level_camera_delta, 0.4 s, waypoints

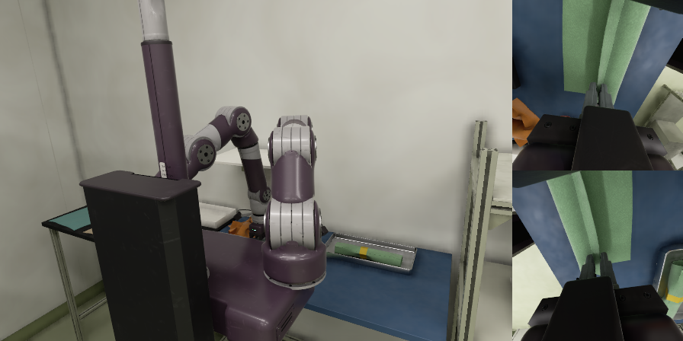R 110 606 1009, 0 100 0, 52 0 86, 14. L -12 608 1081, 0 100 0, -51 1 -86, 7. Base. Camera 1480, -2 27 96, 100 6 0

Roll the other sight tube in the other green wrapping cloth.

R501495502500500500527 L501495502500500500533 B500500500
